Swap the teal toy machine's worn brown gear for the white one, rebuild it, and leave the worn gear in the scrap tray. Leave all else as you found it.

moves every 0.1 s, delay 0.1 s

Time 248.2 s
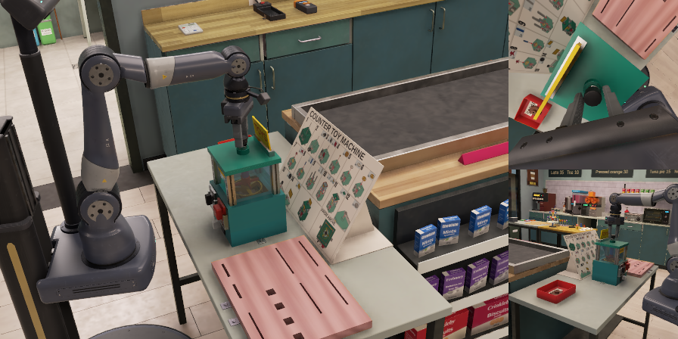C530 R479685613499600500491500400037e399616589

R500499499500448500500
R500500499500447500500
R499500499500448500500
R499500499500447500500
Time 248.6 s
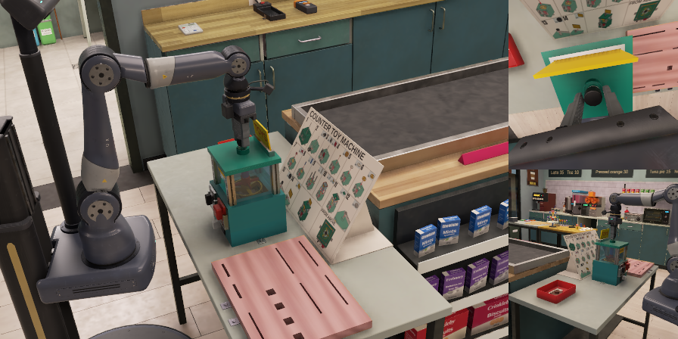C530 R479685613499600499564500423037e400616589

R500499499500449500500
R500499500500448500500
R500500500501448500500
R499500499501447500500
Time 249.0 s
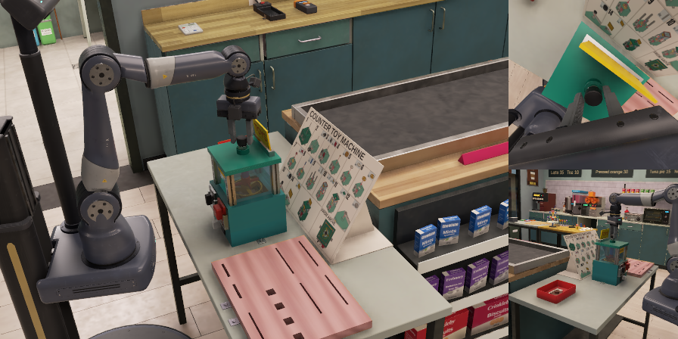C530 R479685613499600499600501491037e400616589

R499500499500448500500
R500499499500448499500
R500499500500447499500
R499499499500452500481
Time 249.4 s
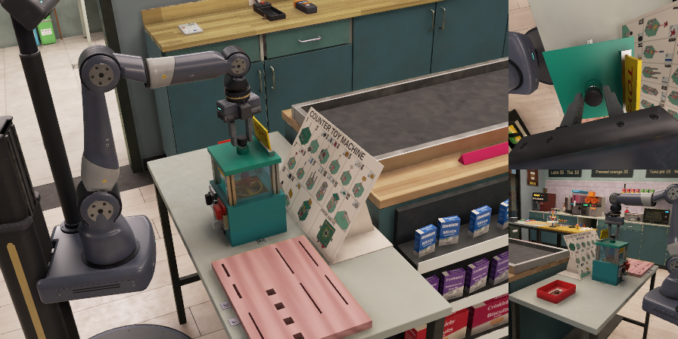C530 R479685613500600499577501564037e399616589

R499500499500472500500
R500500499500499500500
R499500499500525500500
R499500499500543500500
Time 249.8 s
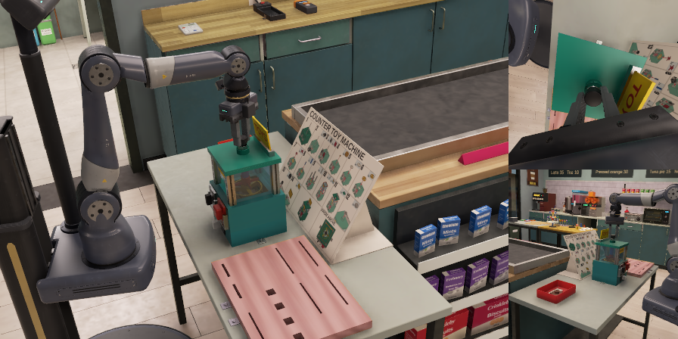C530 R479685613500600499571501570028e399616589

R499500499500550500500
R499500499500553500500
R499500499500554500500
R499500499500553500500
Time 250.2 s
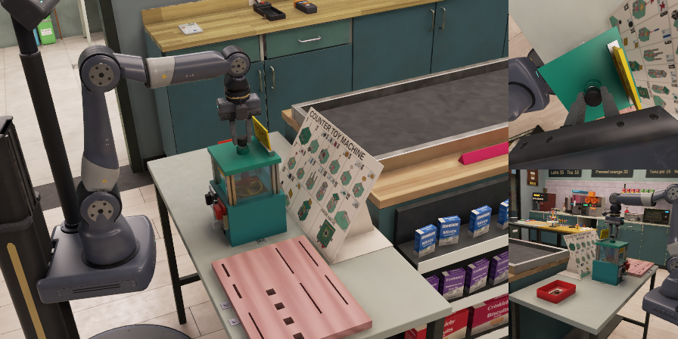C530 R479685613500600499600500500028e399616589

R499500499500552500500
R499500499500553500500
R499500499500553500500
R499500499500553500500
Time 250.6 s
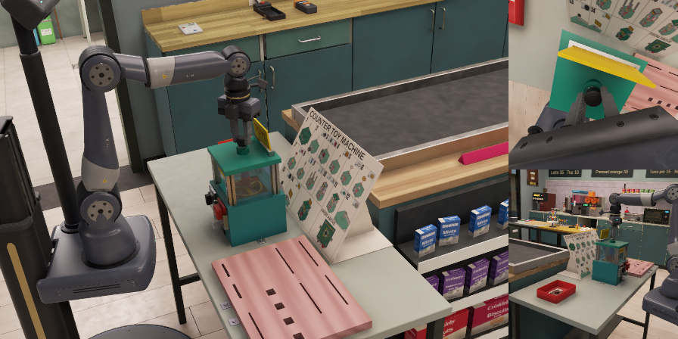C530 R479685613500600499571500430028e400616589

R498500499500553500500
R498500499500553500500
R498500499500552500500
R498500499500552500500
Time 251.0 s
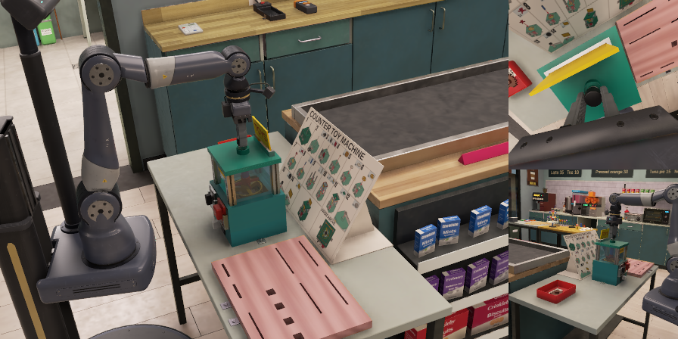C530 R479685613500600499500499400028e399616589

R498500499500552500500
R498500499500553500500
R498500499500553500500
R498500499500553500500
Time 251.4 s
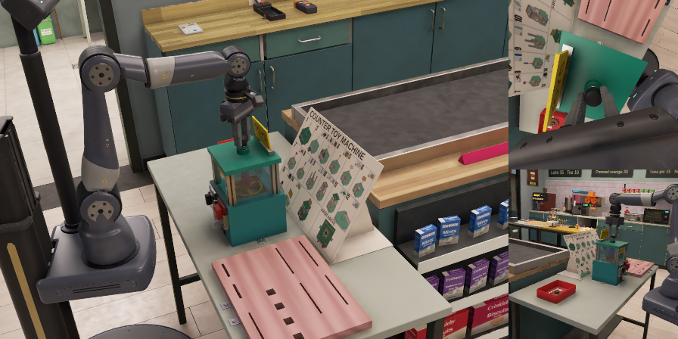C530 R479685613500600499429499430028e399616589

R498500500500552500500
R498500500500553500500
R499500500500553500500
R499500500500552500500
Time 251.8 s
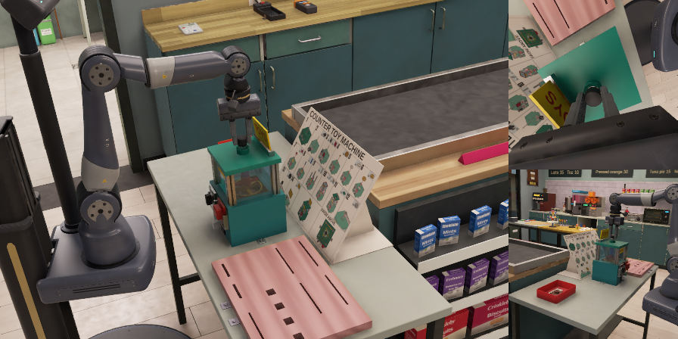C530 R479685613500600499400500501028e399616589

R499500500500553500500
R499500500500553500500
R499500500500552500500
R499500499500551500500
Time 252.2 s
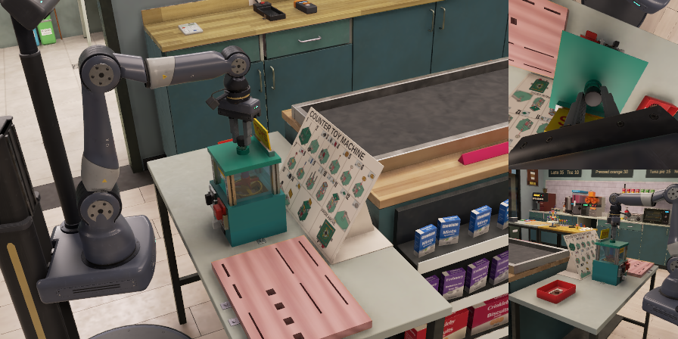C530 R479685613499600499430500571028e400616589

R499500499500531500500
R499500499500512500500
hold
hold
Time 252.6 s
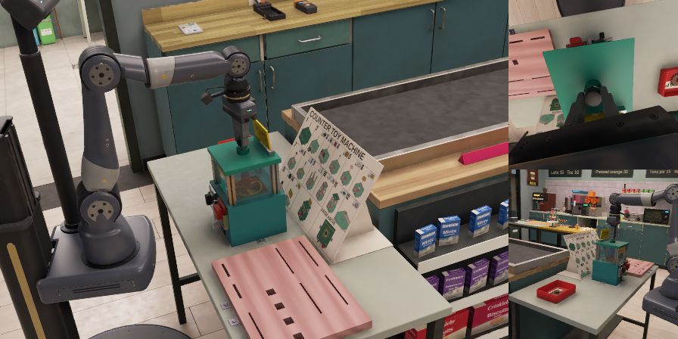C530 R479685613499600499450501587028e400616589

R499500499500502500516
hold
hold
hold
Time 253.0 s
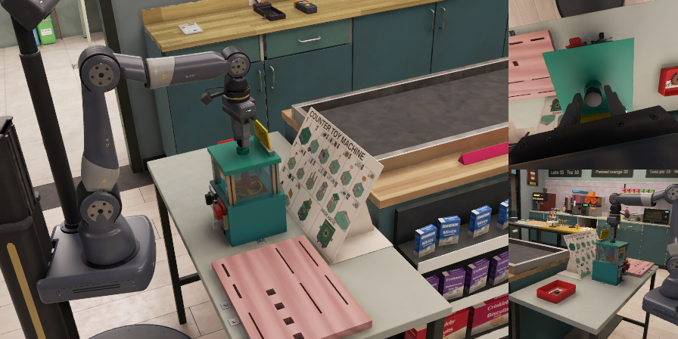C530 R479686613499600499452501587044e399616589

R500498500
R500493500
R500487499
R500477499501499500500
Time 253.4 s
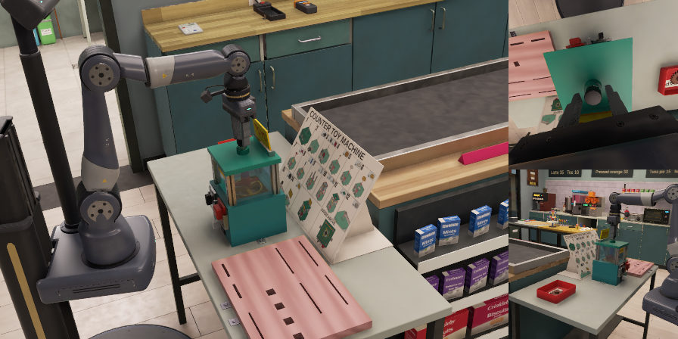C530 R479683613499600499452501588044e399616589

R500470499501497500484
R500472500500492500500
R501479500500487500500
R502482501500484500500
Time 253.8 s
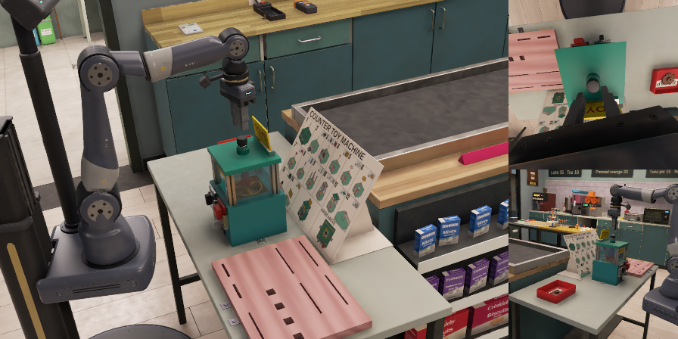C530 R479671613500600500442500582028e399616589

R503484501500483500500
R504484501500482500500
R504484501500481500500
R505485501500481500500
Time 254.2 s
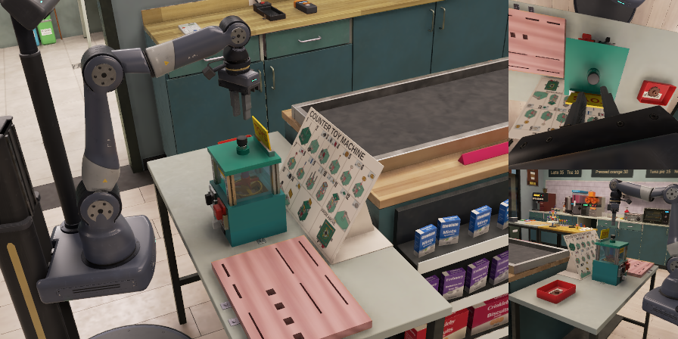C530 R481664614500600499422500563028e402616589

R506485502500481500500
R507486503500482500500
R508487503500482500500
R510489504500482500500
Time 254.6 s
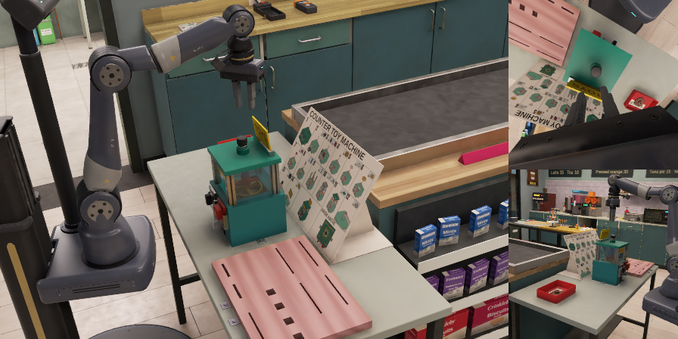C530 R484658615500600499408500539028e406618591

R512491504500482500500
R512497505500482500500
R512502505500482500500
R510508504500482500500
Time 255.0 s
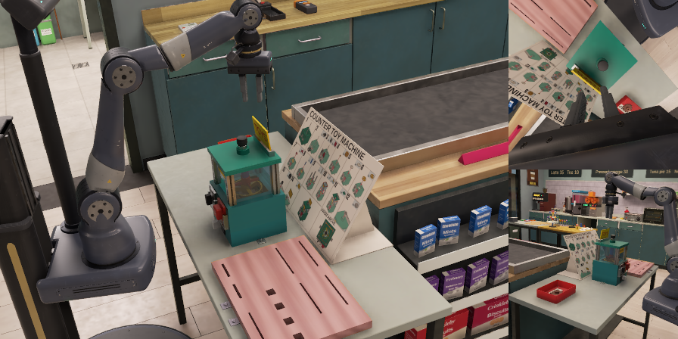C530 R490657617499600499401499513028e413620593

R508512503500481500500
R506515502500481500500
R504515501500482500500
R502516500501483500500
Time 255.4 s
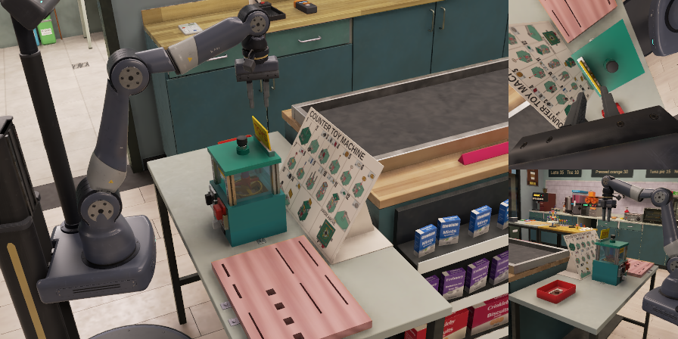C530 R493663619499600499401499484028e415621594

R501518499501483500500
R500521499500488499500
R500525500500492499500
R499522500500496500500
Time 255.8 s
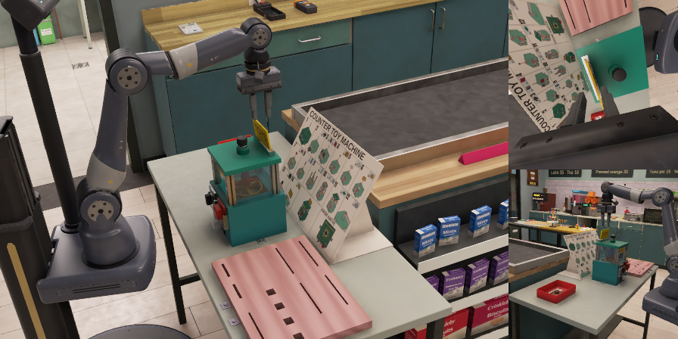C530 R494672619500600499406499465028e414620593

R499516499
R499508499
hold
hold
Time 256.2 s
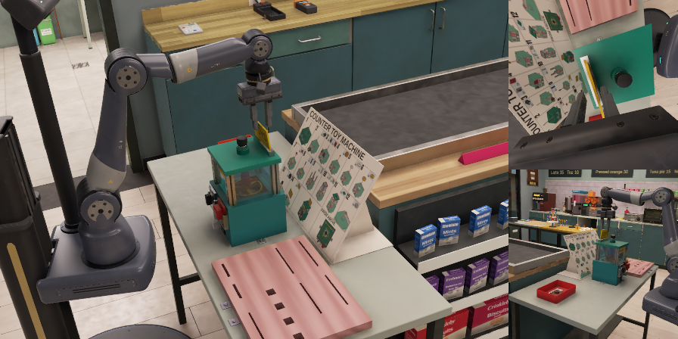C530 R493677619499600499407499465028e414620593

R500499499
R500499499500500500472
hold
hold
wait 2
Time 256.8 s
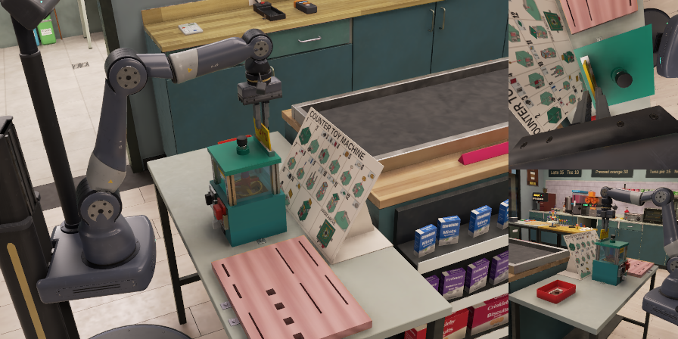C530 R494677619499600499407499465004e414620593

hold
hold
hold
R500499500500500500521
hold
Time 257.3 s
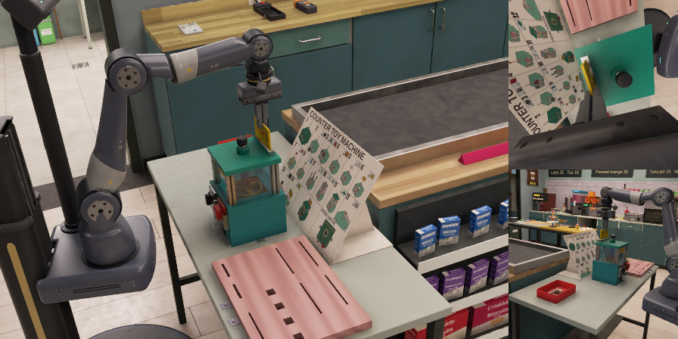C530 R494677619499600499407499465008e414620593

R499500499
hold
hold
hold
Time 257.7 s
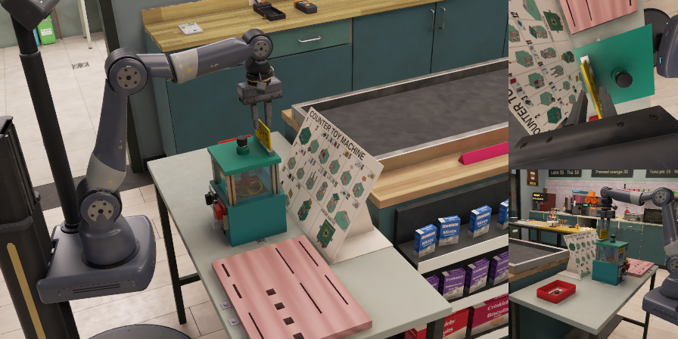C530 R494677619499600499407499465024e414620593

R500497499
R500493499
R499486499
R499477500
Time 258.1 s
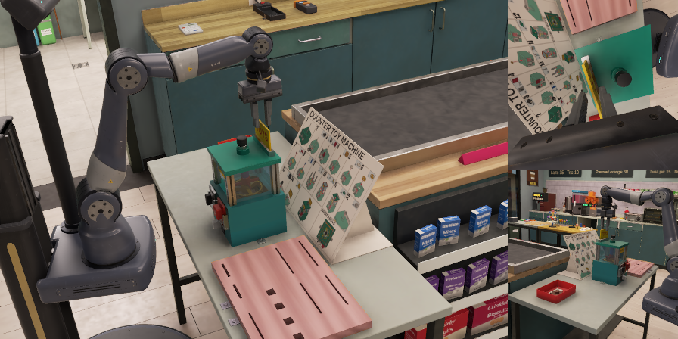C530 R494674619499600499407499465024e414620593

R499471500500500499540
R499469499500500500540
R499474499500500500540
R500483499500500500535
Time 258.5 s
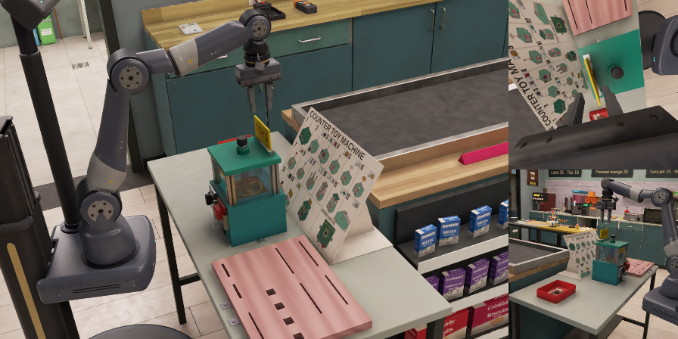C530 R494662619500600499406499465044e416621594

R499490499
hold
hold
hold
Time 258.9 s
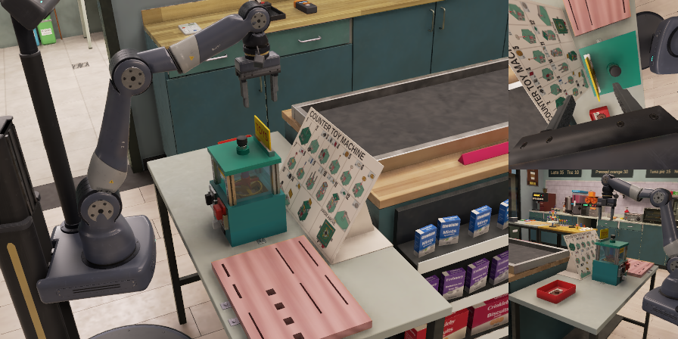C530 R494659619500600499406499465070e416621594

hold
hold
hold
hold
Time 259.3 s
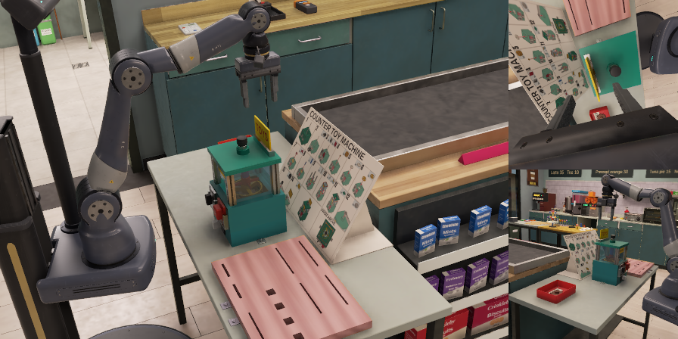C530 R494659619500600499406499465070e416621594

hold
hold
hold
hold
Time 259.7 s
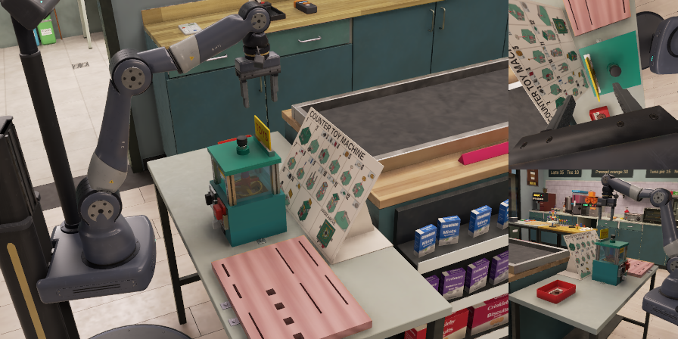C530 R494659619500600499406499465070e416621594

done
